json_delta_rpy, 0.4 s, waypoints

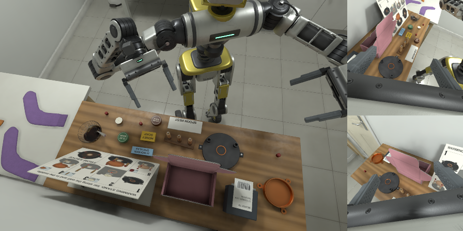R 337 -298 429, 82 24 -51, 30 -95 2, 110. L 450 106 431, -12 -86 -50, -99 13 0, 110. Base. Camera 618 -271 889, -40 2 -91, 20 98 -6

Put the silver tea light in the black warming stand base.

{"right": {"position": {"x": 0.3, "y": 0.8, "z": 0.5}}, "left": {"position": {"x": 0.4, "y": 1.0, "z": 0.1}, "rotation": {"roll": 0.0, "pitch": -0.1, "yaw": 0.1}}, "base": {"forward": 0.0, "left": 0.0, "turn_left": -12.9}}
